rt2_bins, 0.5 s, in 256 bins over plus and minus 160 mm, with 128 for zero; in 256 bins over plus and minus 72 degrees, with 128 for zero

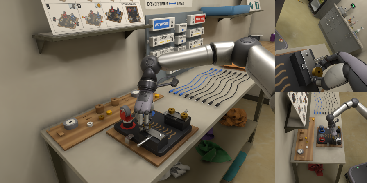R 449 -224 76, 0 -2 -100, -5 100 -2, 18, tips 13 24 104, 20 55 105, 5 55 105, -8 34 50. Base. Camera 247 249 426, 40 -82 -40, -91 -42 -5

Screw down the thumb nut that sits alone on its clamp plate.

0 127 129 128 129 128 32 242 128 128 128 128 128 128 128 128 128 128 129 126 128 128 128
